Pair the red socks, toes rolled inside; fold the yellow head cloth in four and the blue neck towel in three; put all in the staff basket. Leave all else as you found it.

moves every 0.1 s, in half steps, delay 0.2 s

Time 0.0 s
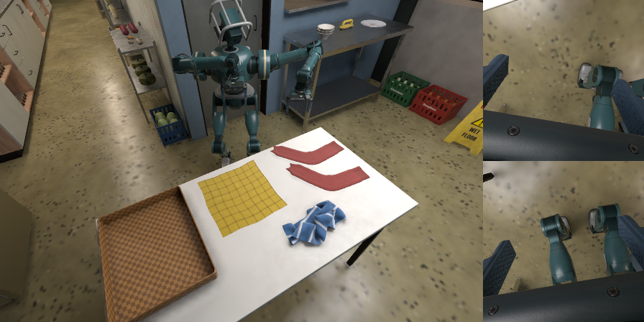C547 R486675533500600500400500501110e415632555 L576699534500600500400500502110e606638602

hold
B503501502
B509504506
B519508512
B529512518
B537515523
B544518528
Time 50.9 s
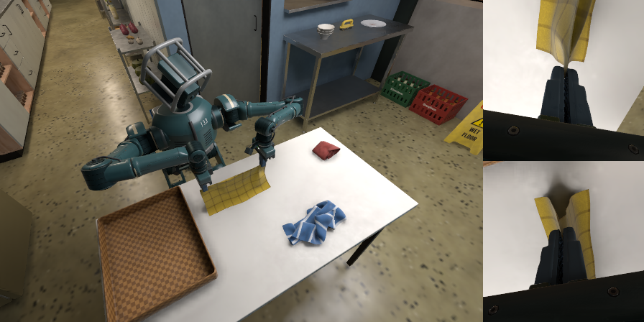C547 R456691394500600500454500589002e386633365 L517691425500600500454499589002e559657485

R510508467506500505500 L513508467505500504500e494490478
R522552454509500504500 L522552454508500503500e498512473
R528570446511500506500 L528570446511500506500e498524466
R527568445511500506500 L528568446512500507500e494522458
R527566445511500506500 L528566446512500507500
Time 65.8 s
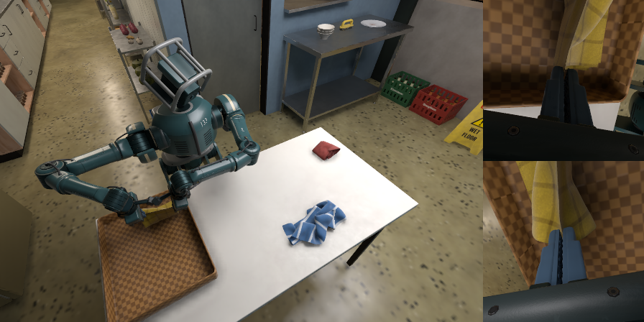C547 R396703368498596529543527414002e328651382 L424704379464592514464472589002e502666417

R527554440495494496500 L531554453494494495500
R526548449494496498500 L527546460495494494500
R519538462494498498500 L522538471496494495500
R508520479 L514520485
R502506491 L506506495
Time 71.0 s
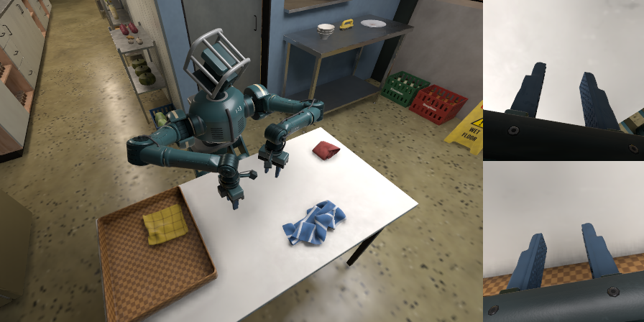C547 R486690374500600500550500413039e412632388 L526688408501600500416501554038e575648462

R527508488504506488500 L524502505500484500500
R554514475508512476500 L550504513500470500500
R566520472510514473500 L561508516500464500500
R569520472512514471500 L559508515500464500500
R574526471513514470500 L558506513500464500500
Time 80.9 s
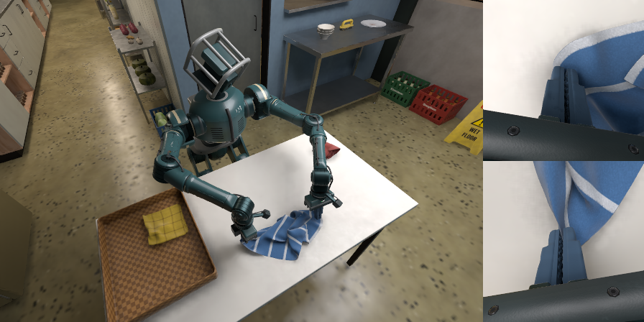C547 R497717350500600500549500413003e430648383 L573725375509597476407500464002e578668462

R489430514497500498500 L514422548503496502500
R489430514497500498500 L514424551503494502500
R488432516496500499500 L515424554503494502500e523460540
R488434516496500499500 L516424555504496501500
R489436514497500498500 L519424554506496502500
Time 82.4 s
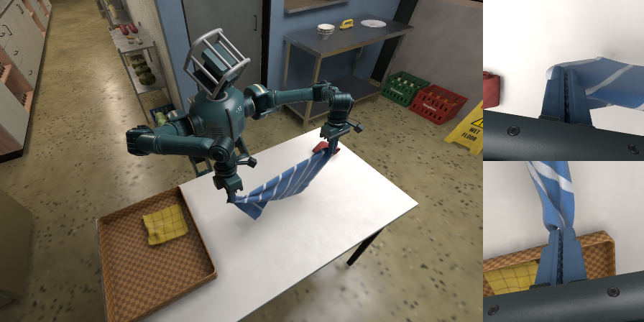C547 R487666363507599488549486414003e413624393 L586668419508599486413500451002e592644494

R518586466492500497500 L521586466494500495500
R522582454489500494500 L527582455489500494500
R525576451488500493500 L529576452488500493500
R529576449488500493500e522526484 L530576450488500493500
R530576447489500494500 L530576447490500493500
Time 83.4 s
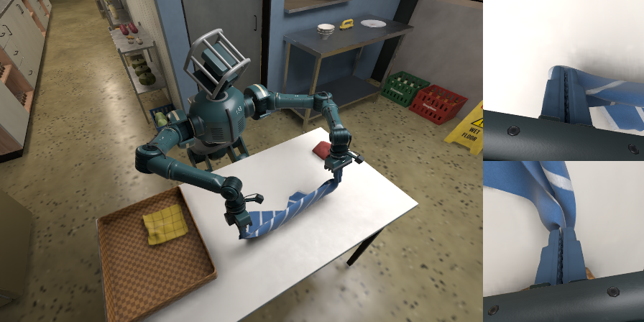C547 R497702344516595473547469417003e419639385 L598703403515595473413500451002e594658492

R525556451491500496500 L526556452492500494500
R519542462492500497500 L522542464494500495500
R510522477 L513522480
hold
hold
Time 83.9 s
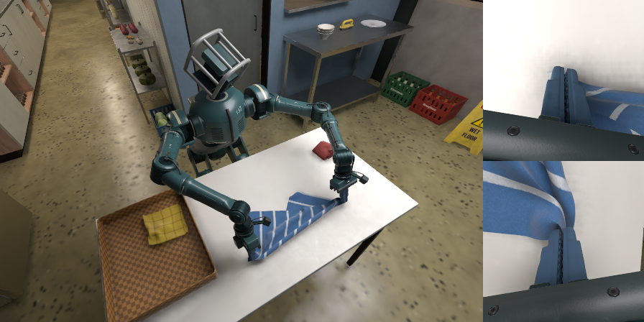C547 R505719331519592467546462420003e429650382 L605720390519593467413500451002e591666483

hold
R500500500
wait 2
L504500501500500500518
L506500502500500500535
L506498502
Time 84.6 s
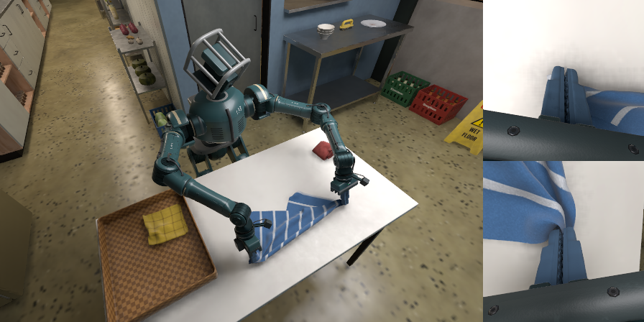C547 R505719330519592466545461420003e429651382 L606721389519592467413500451003e591667482

L505490504
L500462510
L487432518e507462520
L459426521500504500500
L432436521502508501500
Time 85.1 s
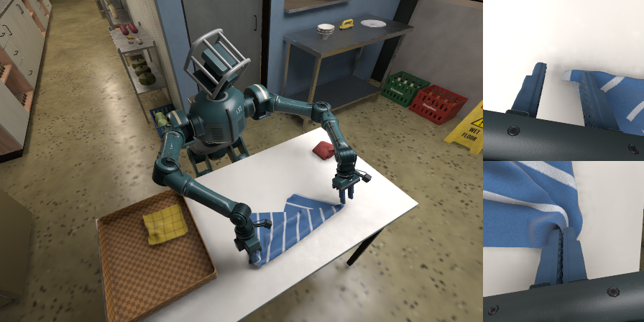C547 R505719330519592466545461420003e429651382 L607715391519592467413500451037e592666484

L412456511502510501500
L397472500502514501500
L389480494502516501500
L387484490502516501500e486486472
L389488491502516501500e483482467
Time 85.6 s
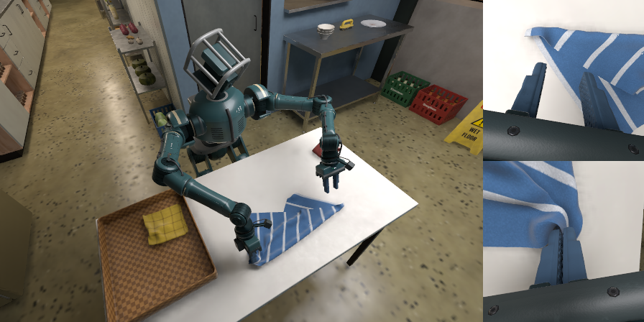C547 R505719330519592466545461420003e429651382 L584701394516592465409500459037e593658487

L389492491500518503500
L389496491499518502500
L389500491500518500500
L388506493500518500500
L388514493499518502500e466496452
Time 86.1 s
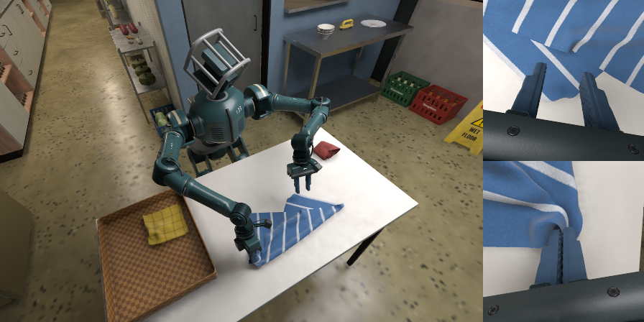C547 R505719330519592466545461420003e429651382 L553699391510593463403500475037e588655477

L390524492499518502500e463496452
L392530494500518500500e459506449
L398536493500516500500
L406538492497516500500
L424532495497514500500
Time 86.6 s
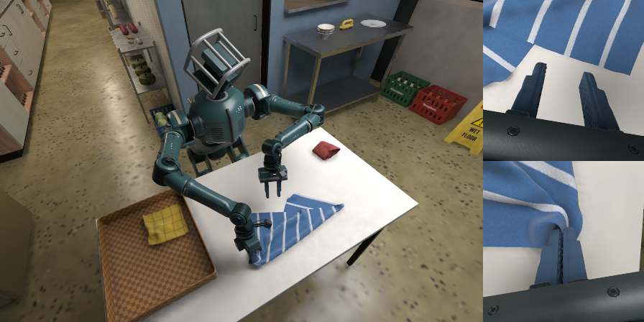C547 R505719330519592466545461420003e429651382 L523705389503593462400500491037e578655463

L442526497499510502500
L470514497
hold
hold
hold
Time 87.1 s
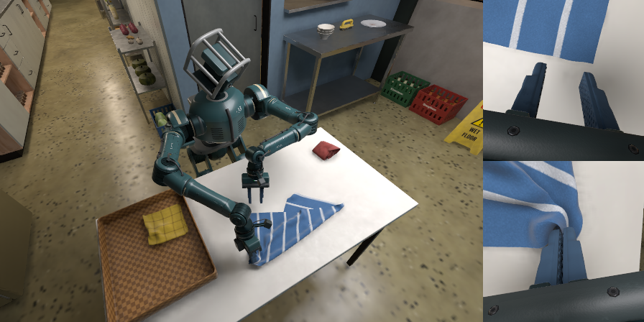C547 R505719330519592466545461420003e429651382 L507712388500592461400500500037e569659454

hold
L488514483
L476530469500500497500
L475542464
L483546467e470518480
Re503498500 L494544475500502500500
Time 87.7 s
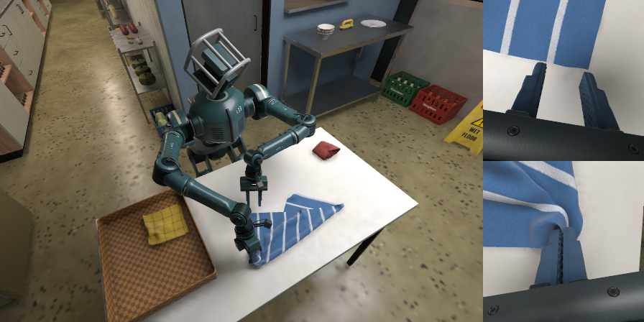C547 R505719330519592466545461420003e429651382 L505715385500592461400500500037e565661451

L498534483
L499520492
hold
hold
hold
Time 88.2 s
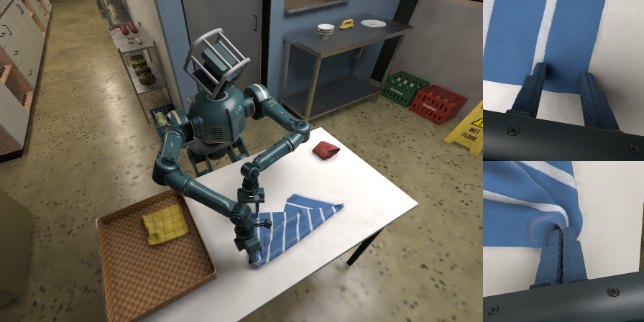C547 R505719330519592466545461420003e429650382 L502725379500592461400500501037e560665447

L502504501
hold
L500506500
L502506501500500500490
L504508501500500500490
L510508500501500498490
L513508500501500498490
L514508501501498498490
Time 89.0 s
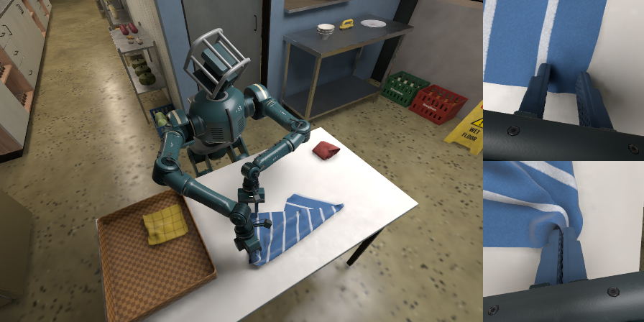C547 R505719330519592466545461420003e429650382 L503725379500592460400500501027e561665448

L513508502503498500490
L512508501503500500492
L510508500500500500494
hold
hold
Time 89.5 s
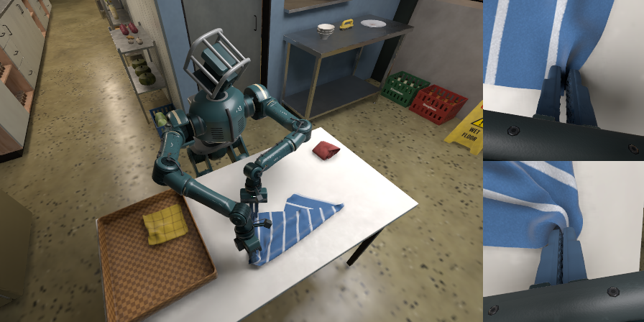C547 R505719330519592466545461420003e429650382 L506725378500592461400501501004e562665449

hold
R500470497497498498500 L517476498500508493500
R500436497494496498500 L534442491499518484500
R498414499491494496500 L541416489494522481500
R497410500490494493500 L544408488494522478500
R498408499490494493500 L542404487494522475500e505438514
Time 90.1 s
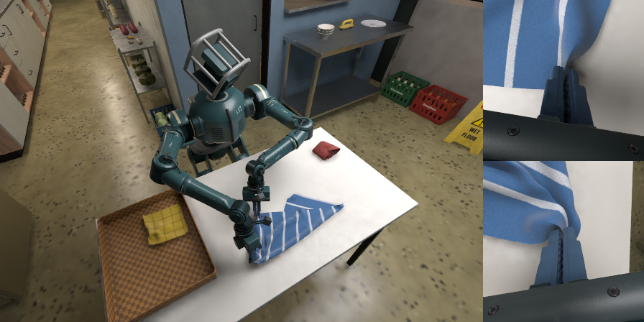C547 R505712330521591464546459421003e428647382 L510719377503592460400506508003e564662450

R498406499489494494500 L544402485493520472500e501434516
R498406499486494492500 L545404487494520471500
R498406499487494490500 L542404487494520471500
R500406497486494489500 L542404487494518471500
R500404497486494489500e478468516 L541404489493516470500
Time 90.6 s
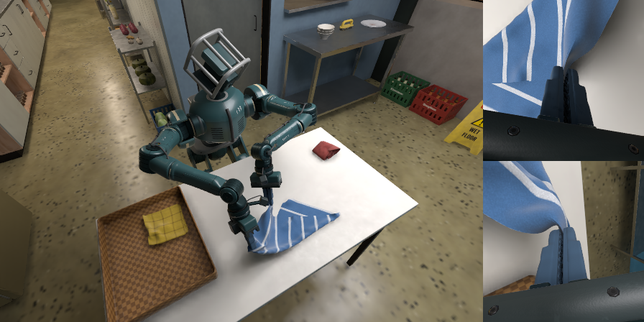C547 R504687330529585456547447429003e420637385 L522693374516587453409531527003e566646454

R498402499486494489500e481466518 L538402489494516468500
R498400499484494491500 L536400489496514469500
R498400499486496489500 L531400489494512471500e481450516
R500400497484496488500 L529398492493510472500
R498400499484496488500 L525396494495508474500
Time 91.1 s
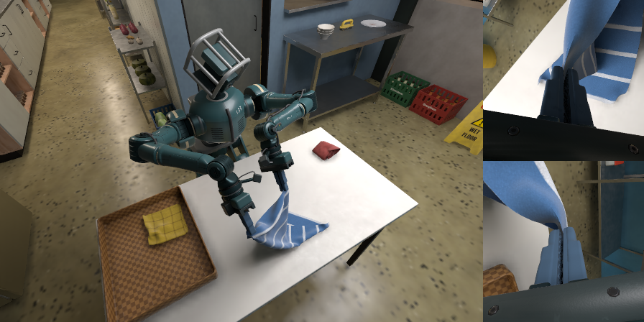C547 R504659330540575448545434440003e414629390 L533665371531577445427557538003e563633458

R498398499486498489500 L523396492495506474500
R501396498487498490500 L523398492495504474500
R501396498486498489500 L522398494494504475500e468460513
R498396499486498489500 L521396496494504475500
R500396500486498489500 L518396496495504476500
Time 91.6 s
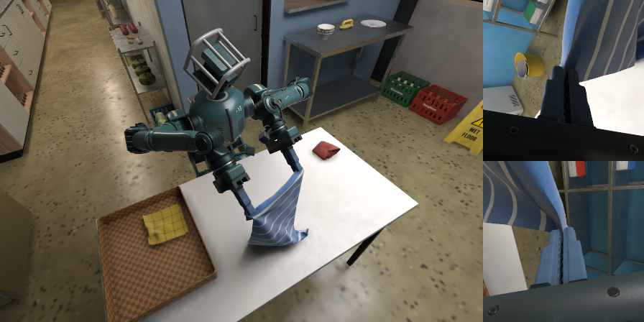C547 R504631329549563440539422451003e413622394 L540637368546564438447575540003e556621462

R498398499486498489500 L515398496494502478500
R498404499487498490500 L514404498493500480500
R497420498489500492500 L511420498494500485500
R500440497492500494500 L508440499494500488500
R500468497495500496500 L506468499
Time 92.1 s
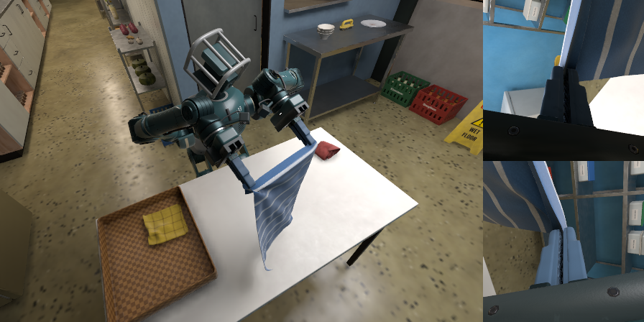C547 R504603330557550434532413462003e418616398 L544608367556550434466587537003e546613463

R497490498
hold
hold
hold
hold
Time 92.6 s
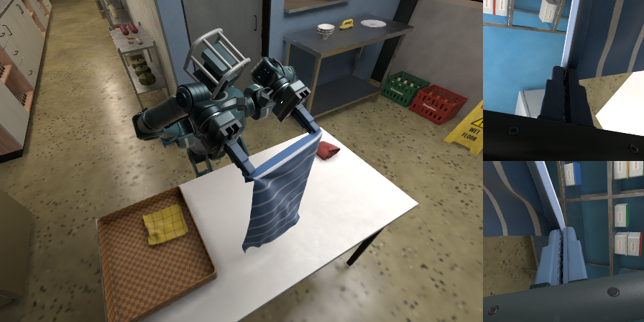C547 R504594330559545433530411466003e421614400 L545600367558545432471589535003e542611463

hold
hold
hold
hold
hold
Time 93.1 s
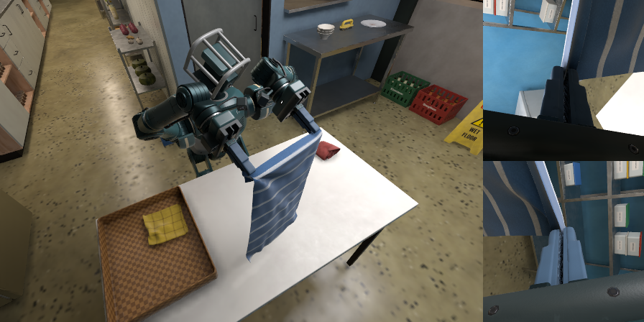C547 R504594330559545433530411466003e421614400 L545600367558545432471589535003e542611463

hold
hold
hold
hold
hold
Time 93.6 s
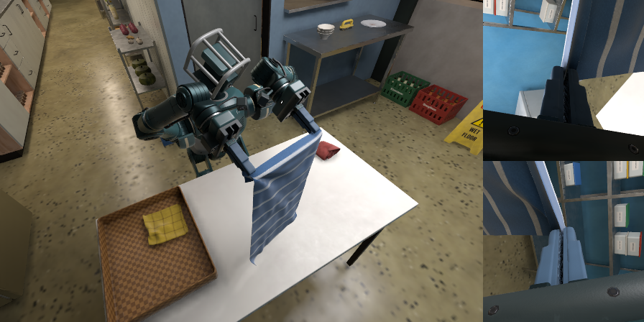C547 R504594330559545433530411466003e421614400 L545600367558545432471589535003e542611463

hold
B500497499
B501492497
B501488495
B501484494
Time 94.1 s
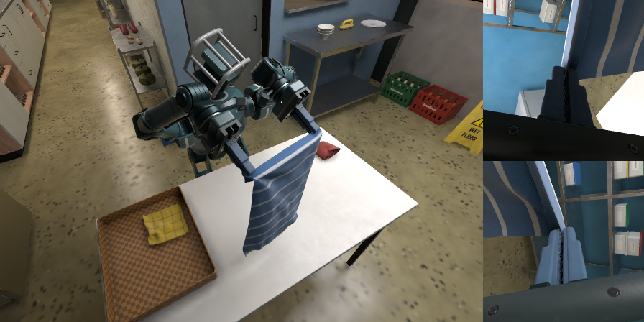C547 R503594330559545433530411466003e420614400 L545600366558545432471589534003e541611463

B502480492
L502502501 B502476491
B502473490
B502471489
B502469488
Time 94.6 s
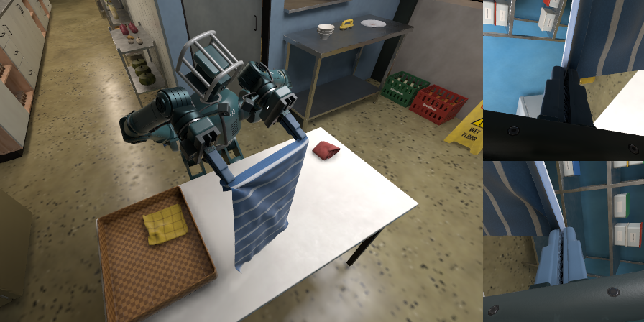C547 R491594323557545431529411465003e410614395 L533600359556545431472589535003e532611455

B503466487
B503464486
B503464486
B502463486
B502463486
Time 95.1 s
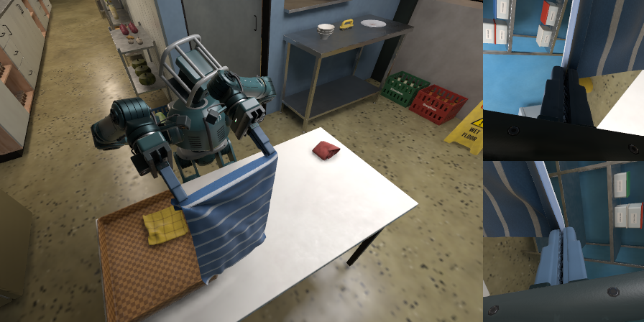C547 R467594312553545429527411463003e390614388 L511600346553545428474589537003e515611442

B503463486
B503465486
B503466487
B502468488
B502470488
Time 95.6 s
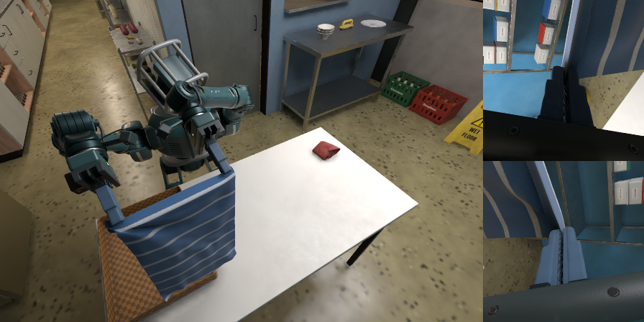C547 R440594301550545426525411462003e367614381 L486600332549545425476589538003e495611428

B502472489
B502475491
B502479492
B501483493
B501487495
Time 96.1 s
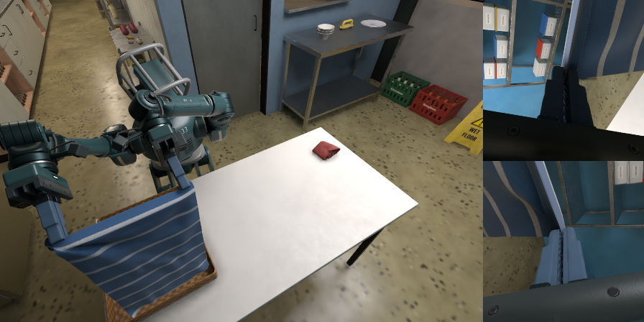C547 R417594293546545424523411461003e348614377 L465600322546545423478589539003e478611418

B501491497
B501495498
hold
hold
hold
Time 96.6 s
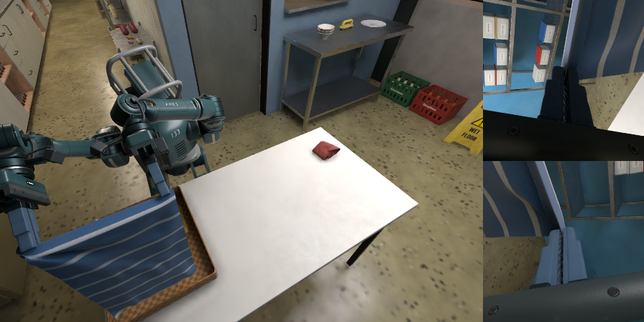C547 R408594290545545423523411461003e341614375 L456600319544545422478589539003e471611414

hold
hold
R500500500500500500500 L500500500500500500500
hold
hold
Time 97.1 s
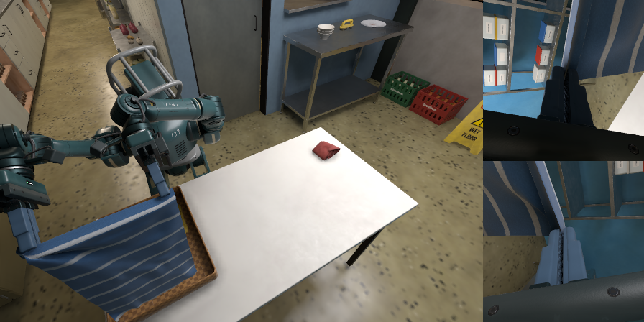C547 R409594290545545423523411461003e341614375 L456600319544545422478589539003e471611414

hold
hold
hold
hold
hold
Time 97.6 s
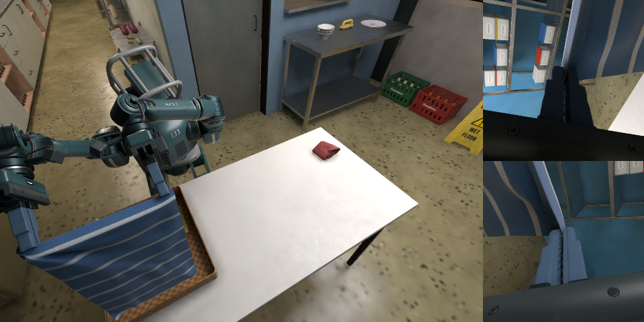C547 R409594291545545423523411461003e341614375 L456599319544545422478589539003e471611414

hold
hold
R495524496 L498510496
R490550493500502500500 L493518492
R487556490 L491520488
R490548493500502500500 L492518491502500501500
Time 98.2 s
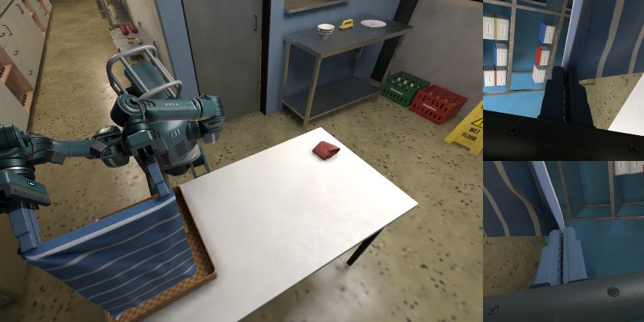C547 R409596290545546423523411461003e339615375 L456600319544545422478589539003e471612414

R495528496
R498510499 L500504500
hold
hold
R498500499
